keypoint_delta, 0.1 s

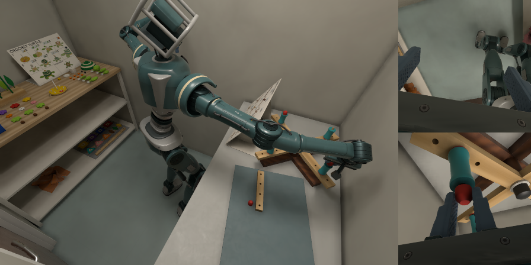R 564 686 497, 19 87 45, -90 -4 44, 21. L -178 515 1283, 0 100 1, 60 0 -80, 110. Base. Camera 865, 0 71 70, 100 0 0

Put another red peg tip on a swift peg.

R499497503493502499509503492 L501500500 B500500500
